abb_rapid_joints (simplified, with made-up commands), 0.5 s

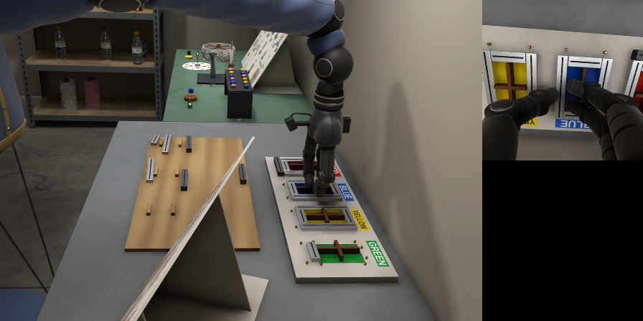R joints 109 12 -118 71 -72 25 48, 931 -38 53, 0 1 -100, -19 98 1, 9, tips 0 -17 176, 15 15 178, -15 15 178. Torso joints 535. Base. Camera 855 -1009 561, -9 90 -43, 99 12 4
MoveAbsJ [108.9,11.9,-118.3,71.1,-72.3,25.0,47.6], v10, fine, tool0;
g_MoveTo 9.3;
Set_thumb [0.0,-16.8,176.2];
Set_index [15.2,15.1,177.6];
Set_middle [-15.2,15.0,177.7];
Set_torso [535.3];
Set_base [0.0,0.0,0.0];

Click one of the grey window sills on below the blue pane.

MoveAbsJ [110.7,13.7,-115.9,80.9,-72.2,23.2,54.5], v150, fine, tool0;
g_MoveTo 68.9;
Set_thumb [0.0,-47.1,176.8];
Set_index [15.2,45.4,178.1];
Set_middle [-15.2,45.3,178.3];
Set_base [-0.2,0.0,0.0];
